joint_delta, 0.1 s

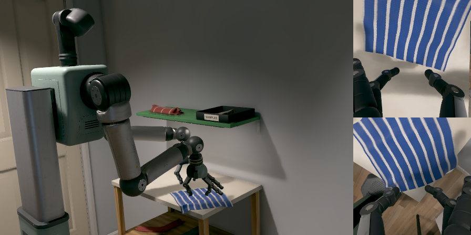R joints 7 -2 -9 99 25 -98 35, 520 -174 71, 12 9 -99, 64 -77 1, 55, tips 0 -37 145, 23 103 129, 0 36 146, -23 101 131. L joints 41 -10 -11 44 -38 -84 36, 635 15 58, -1 -8 -100, -96 29 -2, 55, tips 0 37 145, 23 -103 129, 0 -35 147, -23 -100 131. Torso joints 847. Base. Camera -576 -1282 701, 66 73 -18, 74 -67 -6

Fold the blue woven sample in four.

R518499516474468492451501t500499500i500500500r500503497 L527495491448508523471501i500500500m500500500r500496496 B500500500
